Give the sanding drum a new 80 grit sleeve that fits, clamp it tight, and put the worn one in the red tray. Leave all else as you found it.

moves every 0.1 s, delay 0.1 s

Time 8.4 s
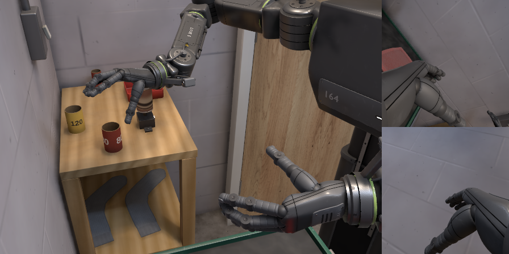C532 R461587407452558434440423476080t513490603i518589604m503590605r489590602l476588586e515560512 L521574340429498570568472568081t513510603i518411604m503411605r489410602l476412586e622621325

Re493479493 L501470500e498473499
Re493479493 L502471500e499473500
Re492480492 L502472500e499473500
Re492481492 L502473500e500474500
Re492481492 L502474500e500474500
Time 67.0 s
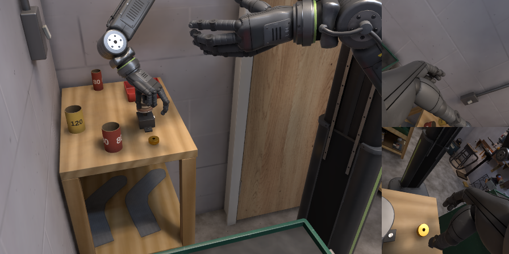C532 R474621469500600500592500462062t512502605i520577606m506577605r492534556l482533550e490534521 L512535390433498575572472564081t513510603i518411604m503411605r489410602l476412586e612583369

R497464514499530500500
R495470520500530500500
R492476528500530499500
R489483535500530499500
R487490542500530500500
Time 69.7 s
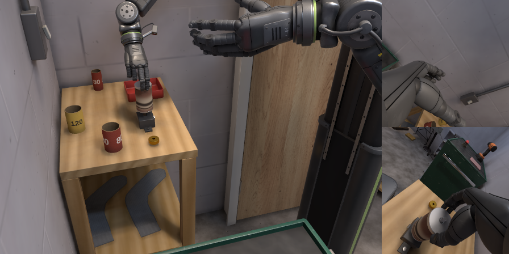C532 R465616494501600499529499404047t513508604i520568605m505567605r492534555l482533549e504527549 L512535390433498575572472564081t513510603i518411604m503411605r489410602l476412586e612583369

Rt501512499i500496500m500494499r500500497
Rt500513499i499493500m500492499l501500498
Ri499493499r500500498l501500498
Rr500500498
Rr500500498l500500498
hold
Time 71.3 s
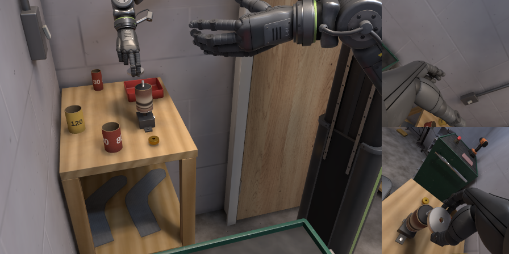C532 R458606499501600500519500402045t513509605i520567605m505566605r492534548l482534543e506525552 L512535390433498575572472564081t513510603i518411604m503411605r489410602l476412586e612583369

R465538523500527501500
R476552517501529501500e493530484
R484559511501529501500e498538485
R492564507501527502500e502545485
R496561504501523502500e505546484
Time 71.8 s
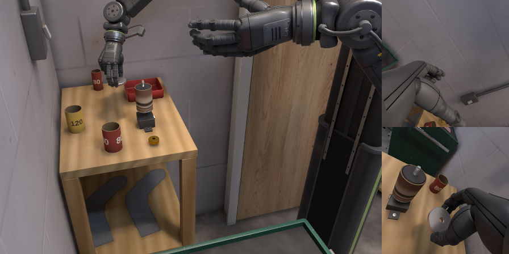C532 R443622508501600500479500402045t513509605i520567605m505566605r492534548l482534543e502534545 L511535390433498574572472564081t513510603i518411604m503411605r489410602l476412586e612583369

R499554503501520501500e507543484
R501540503501515501500
R502523502
R502510500
hold
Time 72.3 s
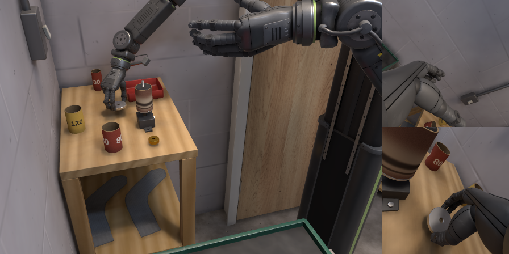C532 R441643510500600500454500411045t513509605i520567605m505566605r492534548l482534543e504550540 L511535390433498574572472564081t513510603i518411604m503411605r489410602l476412586e612583369

hold
hold
hold
Re503505500
Re507510502
Re510514503
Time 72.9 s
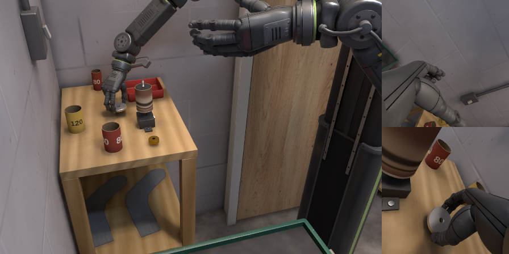C532 R441644509500600501453500412045t513509605i520567605m505566605r492534548l482534543e505551539 L512535390433498575572472564081t513510603i518411604m503411605r489410602l476412586e612583369

R501498500e511515502
Re511516501
Re512517499
Re512518498
Re512519496
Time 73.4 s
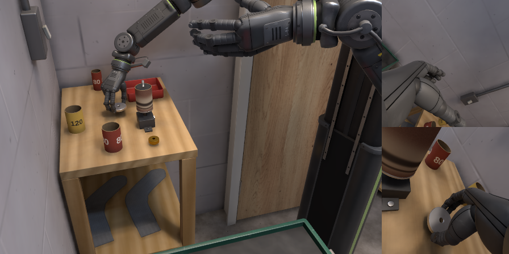C532 R441644509500600501454500411045t513509605i520567605m505566605r492534548l482534543e510557541 L512535390433498575572472564081t513510603i518411604m503411605r489410602l476412586e612583369

Re512520494
Re512521492
Re512522490
Re512522487
Re511522484
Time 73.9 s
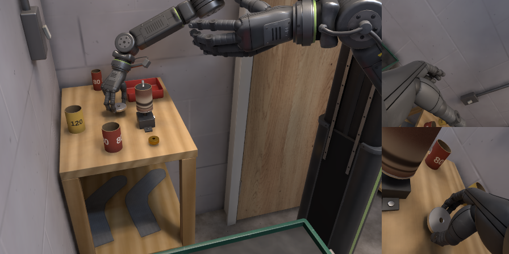C532 R441644509500600500454500411045t513509605i520567605m505566605r492534548l482534543e515566538 L512535390433498575572472564081t513510603i518411604m503411605r489410602l476412586e612583369

Re509521480
Rt502513499m500492498r500501499l500501499e507518481
hold
hold
hold
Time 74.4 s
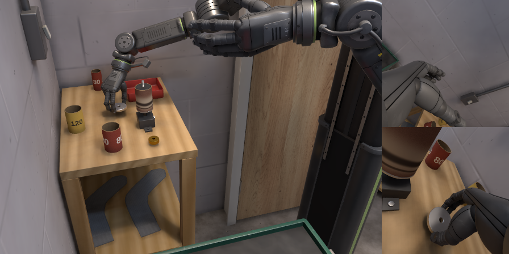C532 R441644509500600500453500412045t514509605i520567605m505566605r492535547l482535543e519574532 L512535390433498575572472564081t513510603i518411604m503411605r489410602l476412586e612583369

hold
R502505500500501500500t499513499r499501500
R502511499499501500500
R502513499
R501510499
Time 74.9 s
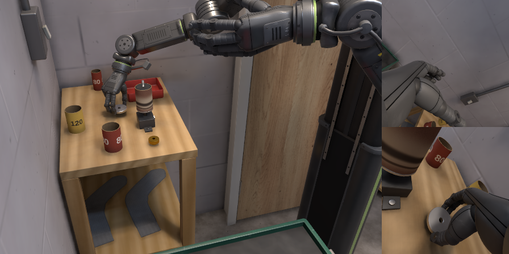C532 R441646509500600500453500412045t513509605i520567605m505566605r491536547l482535542e519574530 L512535390433498575572472564081t513510603i518411604m503411605r489410602l476412586e612583369

R501506500
R501505500
hold
hold
hold
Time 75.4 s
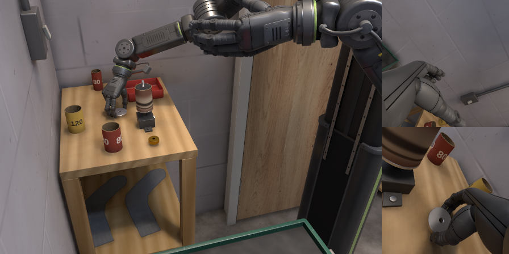C532 R441649509500600500452500412045t513509605i520567605m505566605r491536547l482535542e517574528 L512535390433498575572472564081t513510603i518411604m503411605r489410602l476412586e612583369

hold
Rt500510499i500496500m500495499
Rt500503500i500499500m500498500
Rt500499500i500501500m500501500
Rt500499500i500502500m500502500
Rt500499500i500502500m500503500
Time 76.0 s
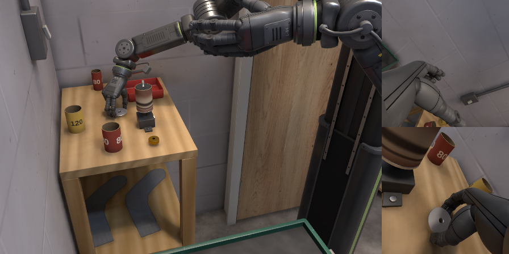C532 R441649509500600500453500412047t513507605i520567605m505566605r491536547l482535542e517574527 L512535390433498575572472564081t513510603i518411604m503411605r489410602l476412586e612583369

Rt500498500i500503500m500503500
Rt500494500i500507500m500508500r500499501l500499501
Rt500491500i500510500m500511500l501498502
Rt499492500i500509500m500511500r500499505l500499503
Rm500509501r500499504l500499503
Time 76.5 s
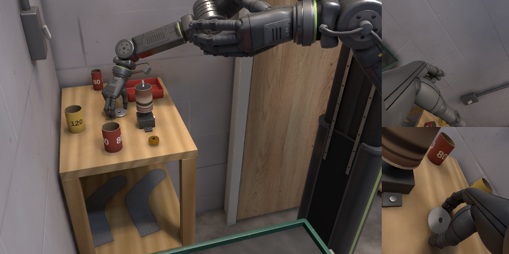C532 R441649509500600500453500412063t513500605i520577605m505575605r491535548l482534544e517574527 L512535390433498575572472564081t513510603i518411604m503411605r489410602l476412586e612583369

Rt499501500i500499500m500504501r500499507l500499506
Rt500504500m500498500r500499504
R501499499t500509501i500495501m500494500r500500501l501500502
R502492499500501499500t500512501i500494501m500492500r500500497l501500498
R504483500498503499500t500511500i500494500m500493500
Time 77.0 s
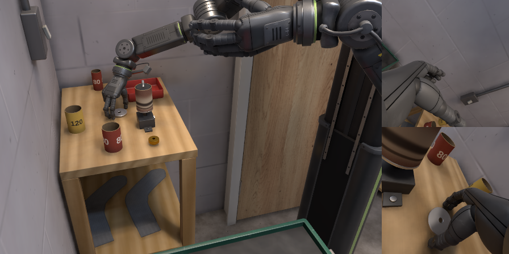C532 R441649509500600500453499412063t513501605i520577605m505578605r491534555l482533550e517574527 L512535390433498575572472564081t513510603i518411604m503411605r489410602l476412586e612583369

R509475500494510497500t500496499i500502499m500503500r500500502l500500501
R515472500489517494500r500500502
R519471499486523492500
R521472498484525492500i500502500r500500501
R521473498484525492500
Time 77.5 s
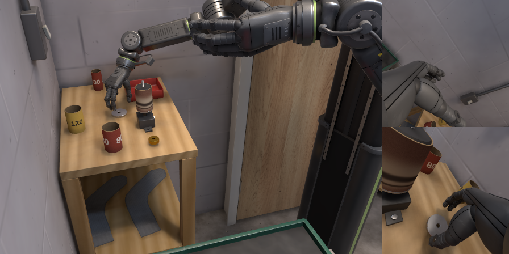C532 R445640509505599489438495422061t512503605i520576605m505577605r491534554l482533549e526576536 L512535390433498575572472564081t513510603i518411604m503411605r489410602l476412586e612583369

R521473498484525492500
R521473498484525491500
R521473499484526491500
R521473499483526491500
R521473499484525492500
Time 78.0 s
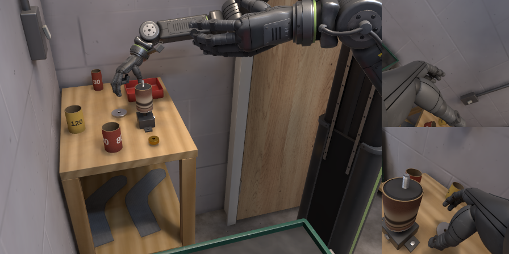C532 R455627507508592462411489456063t512502604i520577605m505577605r492534555l482533550e545579545 L512535390433498575572472564081t513510603i518411604m503411605r489410602l476412586e612583369

R522473498484525492500
R522474498484525492500
R521477497484526491500
R519481495484524492500
R515492489488518494500
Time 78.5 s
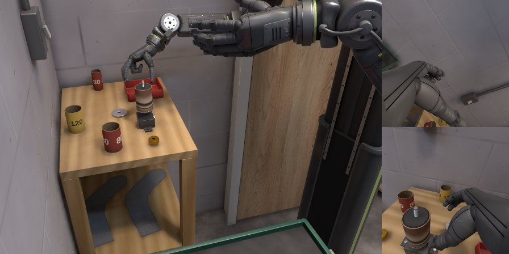C532 R462617506501581442401494490063t512502604i520577605m505577605r492534555l482533550e558581545 L512535390433498575572472564081t513510603i518411604m503411605r489410602l476412586e612583369

R510504483493511496500
R505514479497505498500
R501519479
R500517483
R501513488
